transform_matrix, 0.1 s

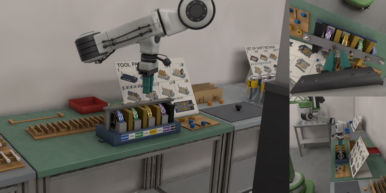R 684 -90 187, 0 0 -100, -50 87 -1, 20. Base. Camera -594 866 584, 78 -57 -26, -58 -81 5
matrix: -0.868 -0.497 0.004 0.684 -0.497 0.868 -0.005 -0.090 -0.001 -0.006 -1.000 0.187; gripper: 0.020
base: 0.000 0.000 0.000

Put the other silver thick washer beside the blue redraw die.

matrix: -0.868 -0.497 0.001 0.683 -0.497 0.868 -0.001 -0.025 0.000 -0.001 -1.000 0.189; gripper: 0.000
